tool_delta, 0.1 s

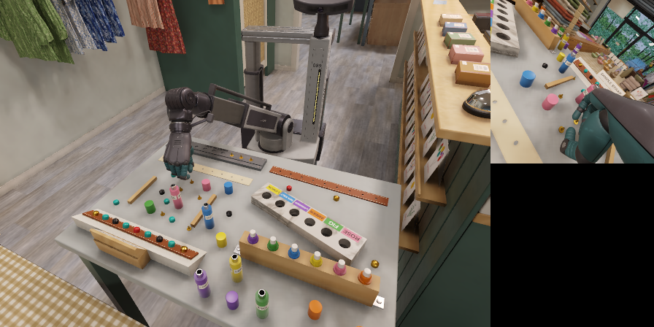R -201 552 647, 1 100 1, -9 1 -100, 2, tips 17 32 104, 18 63 105, 6 36 86, -8 31 78, -18 32 70. Base. Camera 581, -3 62 78, 100 5 0

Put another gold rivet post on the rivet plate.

R501500504500500500499t500500500i500500500m500500500r500500499l501500500 B500500500
